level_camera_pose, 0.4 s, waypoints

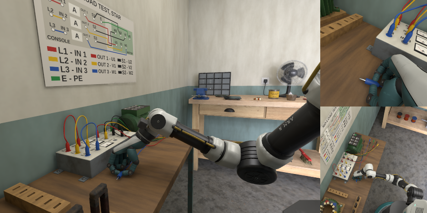R -133 309 469, -10 92 -37, -97 -1 24, 0, tips 18 36 105, 19 56 107, 6 44 70, -10 40 62, -21 39 56. Base. Camera 306, 0 17 99, 100 2 0
R467577367490592463403499524000t500500500i500500500m500500500r500500500l500500500 B500500500

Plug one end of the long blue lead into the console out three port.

R466568370491597477401495516000t501507496i500492497m500500496r500501496l500501497
